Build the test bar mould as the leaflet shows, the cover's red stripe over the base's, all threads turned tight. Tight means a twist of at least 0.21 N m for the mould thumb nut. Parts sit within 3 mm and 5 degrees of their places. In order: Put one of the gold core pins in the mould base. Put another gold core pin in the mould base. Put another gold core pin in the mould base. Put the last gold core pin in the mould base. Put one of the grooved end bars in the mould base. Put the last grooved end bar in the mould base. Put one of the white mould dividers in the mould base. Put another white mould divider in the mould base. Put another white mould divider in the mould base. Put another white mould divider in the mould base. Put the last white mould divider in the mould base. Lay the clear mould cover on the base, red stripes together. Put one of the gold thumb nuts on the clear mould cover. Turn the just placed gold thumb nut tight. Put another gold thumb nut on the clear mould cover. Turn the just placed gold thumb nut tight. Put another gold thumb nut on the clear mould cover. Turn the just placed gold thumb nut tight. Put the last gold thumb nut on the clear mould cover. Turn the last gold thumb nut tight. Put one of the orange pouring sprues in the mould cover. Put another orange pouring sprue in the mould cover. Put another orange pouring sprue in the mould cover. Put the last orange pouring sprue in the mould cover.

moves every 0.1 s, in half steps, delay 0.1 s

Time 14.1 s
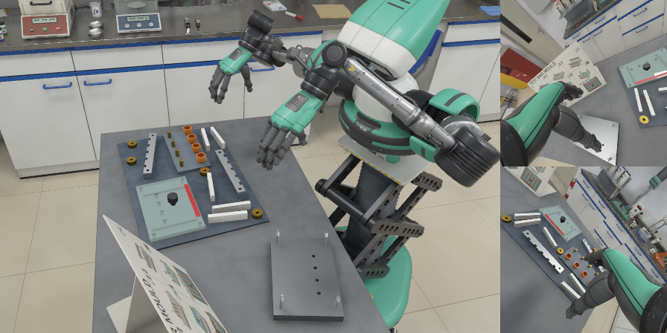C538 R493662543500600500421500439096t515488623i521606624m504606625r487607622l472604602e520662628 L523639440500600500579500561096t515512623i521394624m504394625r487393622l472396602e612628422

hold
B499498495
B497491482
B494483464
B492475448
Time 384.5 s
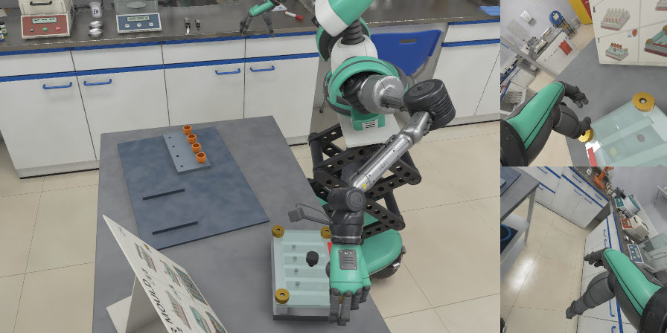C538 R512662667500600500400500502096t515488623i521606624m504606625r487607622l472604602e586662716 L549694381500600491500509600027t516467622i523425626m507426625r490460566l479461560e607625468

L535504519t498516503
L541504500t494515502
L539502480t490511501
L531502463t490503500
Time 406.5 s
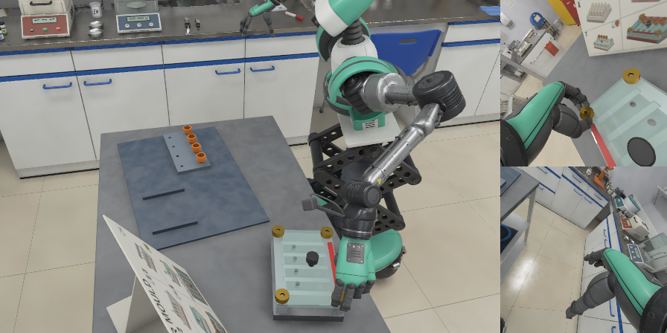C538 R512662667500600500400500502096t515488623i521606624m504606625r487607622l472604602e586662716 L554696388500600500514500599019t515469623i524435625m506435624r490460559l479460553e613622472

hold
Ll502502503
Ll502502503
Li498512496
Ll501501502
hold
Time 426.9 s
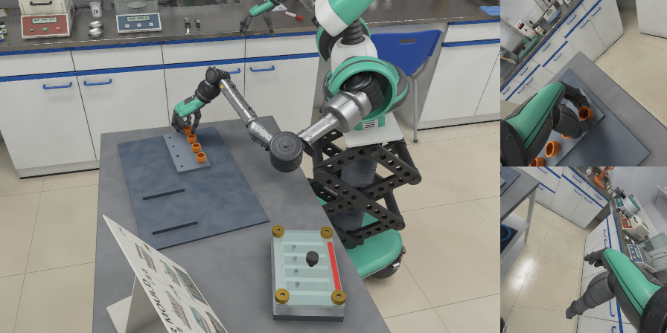C538 R512662667500600500400500502096t515488623i521606624m504606625r487607622l472604602e586662716 L454703556500600500599500510019t515471624i523436625m506437625r490460559l481463556e531682496

hold
Lm500507497
hold
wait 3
L500482500
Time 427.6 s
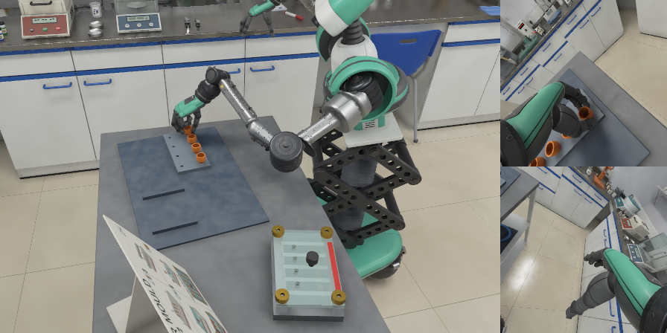C538 R512662667500600500400500502096t515488623i521606624m504606625r487607622l472604602e586662716 L454703556500600500599500510019t515471624i524436625m506437625r490460559l481465558e531682496

L503462497
L512446483
L521440466
L536446441498502499500
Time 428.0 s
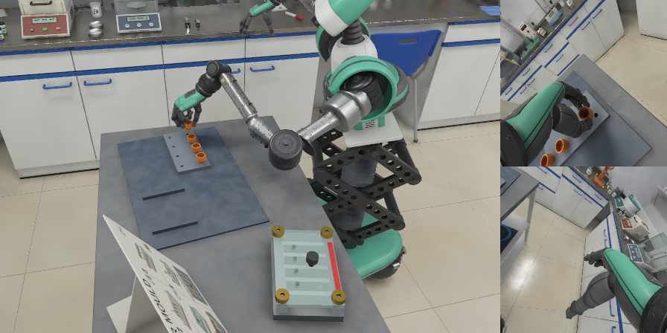C538 R512662667500600500400500502096t515488623i521606624m504606625r487607622l472604602e586662716 L456694553500600500599500510019t515471624i524436625m506437625r490460559l481465558e531679494

L548452425
L555464413501502498500
L556472409501502498500e567478424
L557478407
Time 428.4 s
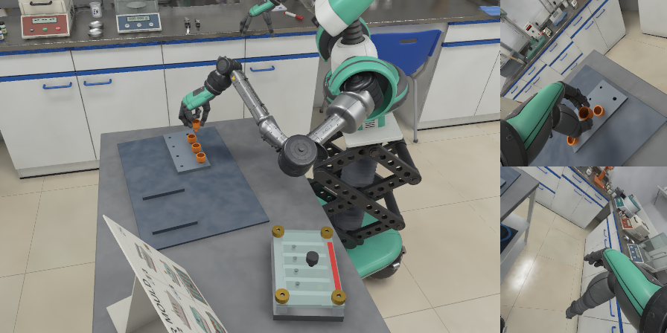C538 R512662667500600500400500502096t515488623i521606624m504606625r487607622l472604602e586663716 L466686536500600500600500509019t515471624i524436625m506437625r490460559l481465558e541675481

L557482407500502500500
L557484407501504498500
L557488407
L557490407
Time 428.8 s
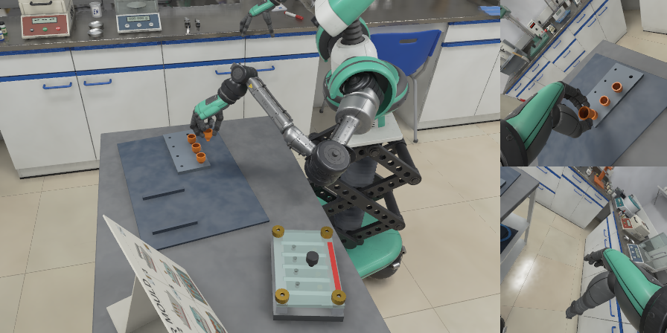C538 R512662667500600500400500502096t515488623i521606624m504606625r487607622l472604602e586663716 L476683520500600500600500507019t515471624i524436625m506437625r490460559l481465558e555670470

L559492408500502500500
L558490410e644354475
L558492410501504498500
L558492405501502498500
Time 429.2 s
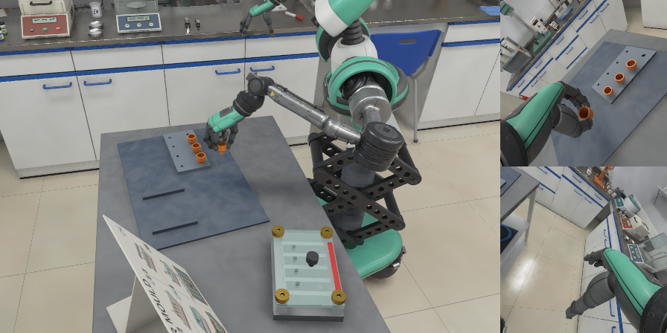C538 R513662667500600500400500502096t515488623i521606624m504606625r487607622l472604602e586662716 L488681499500600499600500505019t515471624i524436625m506437625r490460559l481465558e588642461

L557494403
L556496404500500500500
L558498405500502500500
L558500405
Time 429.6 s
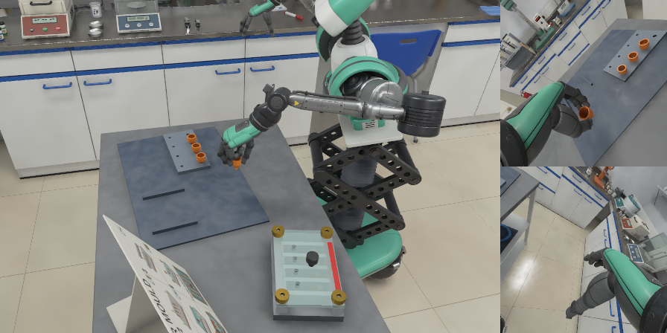C538 R512662667500600500400500502096t515488623i521606624m504606625r487607622l472604602e586663716 L498681482500600500600500504019t515471624i524436625m506437625r490460559l481465558e603630465

L558500405500502500500
L559502408
L559504408501502498500
L557504407501502498500
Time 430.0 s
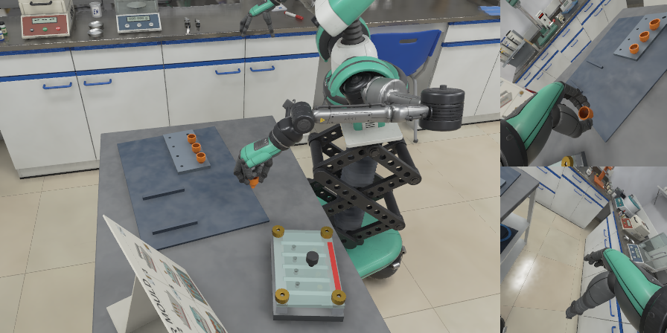C538 R512662667500600500400500502096t515488623i521606624m504606625r487607622l472604602e586663716 L510681463500600500600500503019t515471624i524436625m506437625r490460559l481465558e616629470

L557506407
L557508407498502499500
L559510408498504499500
L556510411
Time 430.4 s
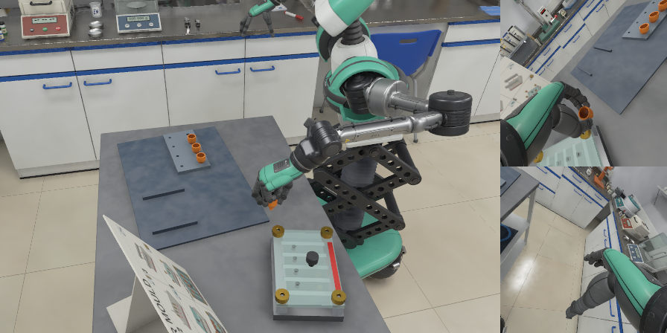C538 R512662667500600500400500502096t515488623i521606624m504606625r487607622l472604602e586663716 L523683442500600501600500501019t515471624i524436625m506437625r490460559l481465558e623634472

L554514414
L545516426501502498500
L536520441
L522524464
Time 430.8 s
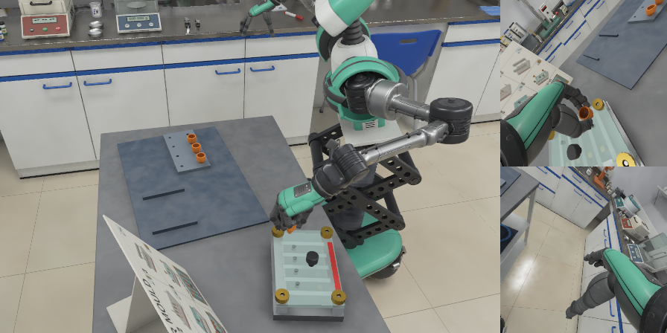C538 R513662667500600500400500502096t515488623i521606624m504606625r487607622l472604602e586663716 L532686427501600501600499499019t515471624i524436625m506437625r490460559l481465558e624638471

L512526483
L504516495
hold
L500500500
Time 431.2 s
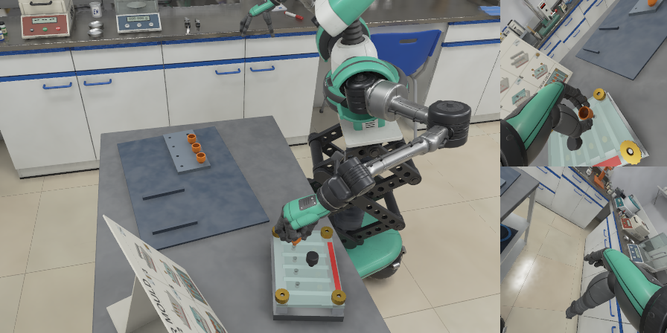C538 R512662667500600500400500502096t515488623i521606624m504606625r487607622l472604602e586662716 L533690425501600501600499499019t515471624i524436625m506437625r490460559l481465558e624639471

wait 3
L500502500499500502500
L500504500501500503500
L500504500501500503500
L500504500
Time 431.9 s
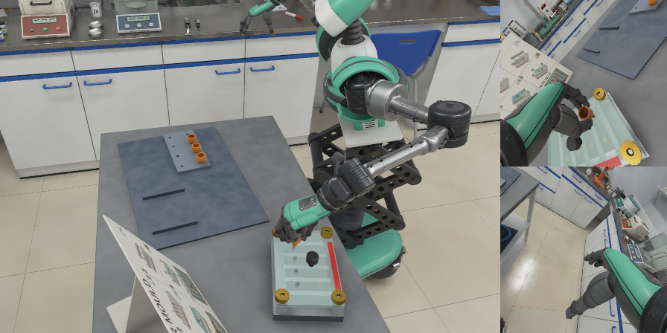C538 R512662667500600500400500502096t515488623i521606624m504606625r487607622l472604602e586662716 L533690425500600501600500499019t515471624i524436625m506437625r490460559l481465558e624640471

hold
L500500500
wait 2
L500500500502500501500
hold
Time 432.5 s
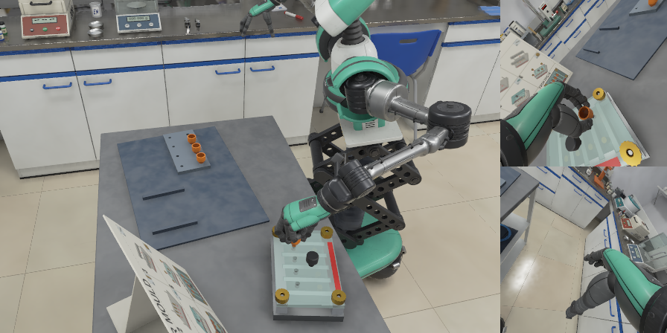C538 R512662667500600500400500502096t515488623i521606624m504606625r487607622l472604602e586662716 L533691425499600502600501499019t515471624i524436625m506437625r490460559l481465558e624640471

L500502500
L500502500
L500506500
L500510500
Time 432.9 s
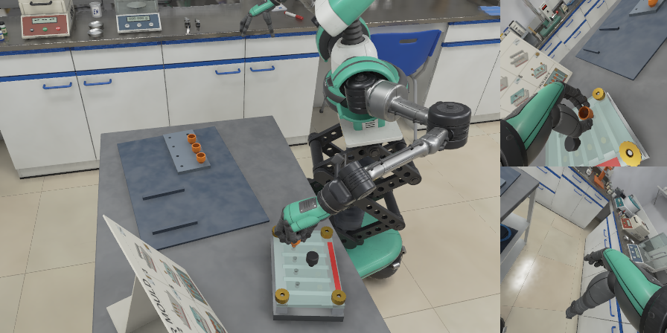C538 R512662667500600500400500502096t515488623i521606624m504606625r487607622l472604602e586662716 L533691425499600502600501499019t515471624i524436625m506437625r490460559l481465558e624640471

L500512500
L500512500
hold
hold
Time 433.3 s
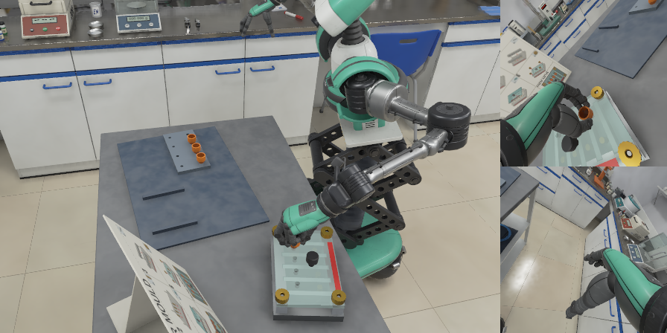C538 R512662667500600500400500502096t515488623i521606624m504606625r487607622l472604602e586662716 L533694425499600502600501499019t515471624i524436625m506437625r490460559l481465558e624641470

hold
Lt500492498i499504499m500504499l499500500
Lt500499500i500501500m500501500l500499500
Lt500501500i500499500m500499500l501500500
Lt500501500i500498500m500498500l501500500
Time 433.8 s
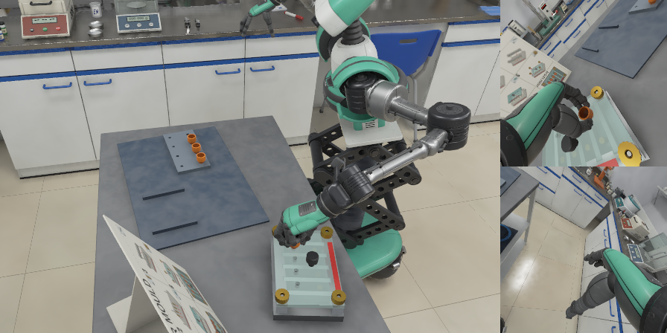C538 R512662667500600500400500502096t515488623i521606624m504606625r487607622l472604602e586662716 L533694425499600502600501499021t515472624i524435626m506436625r490460559l480464558e624641470

Lt500502500i500498500m500498500
Lt500502500i500497500m500497500
Lt500505500i500495500m500494500r500500502l500499501
Lr500500504l499498502
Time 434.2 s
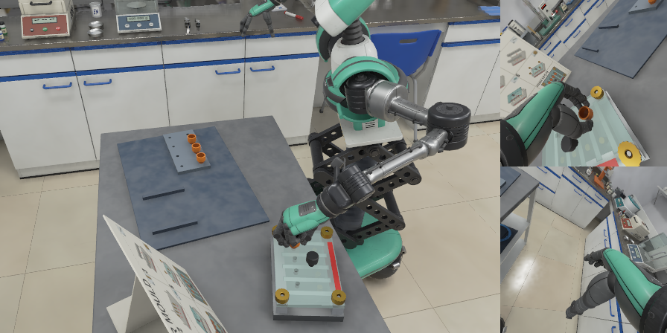C538 R512662667500600500400500502096t515488623i521606624m504606625r487607622l472604602e586662716 L533694425499600502600501499027t515474624i524432626m506433625r490460559l480465558e624641470

Li500497500r500501503l499497501
Lr500500502
Lr500500502
Ll500499500
Lr500500502
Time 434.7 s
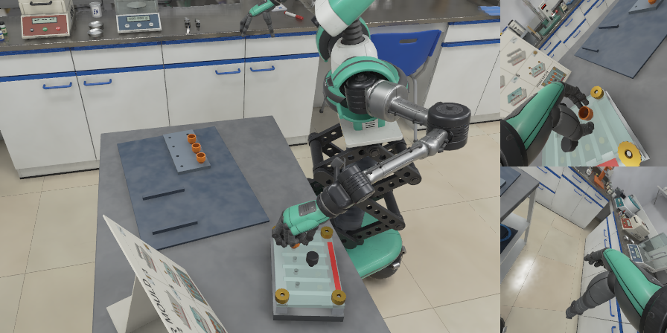C538 R512662667500600500400500502096t515488623i521606624m504606625r487607622l472604602e586662716 L533694425499600502600501499035t515478624i524428626m506429625r491460564l479461559e624641470

Lr500500502
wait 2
L500488500t500502500i500499500m500498500
L500474500
L498460506t500501500i500499500
